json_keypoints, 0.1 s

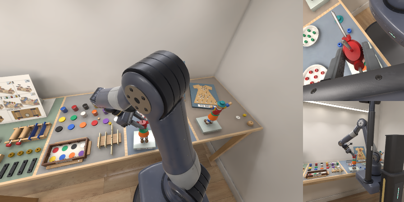R 327 119 198, -24 -67 -71, -94 34 0, 34. Base. Camera 18 138 700, 66 -14 -74, -21 -98 0
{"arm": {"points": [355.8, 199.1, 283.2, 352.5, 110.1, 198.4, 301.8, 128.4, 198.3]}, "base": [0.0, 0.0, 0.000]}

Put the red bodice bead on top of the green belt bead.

{"arm": {"points": [355.9, 198.2, 280.1, 346.8, 111.2, 195.3, 307.6, 125.3, 195.3]}, "base": [0.0, 0.1, 0.000]}
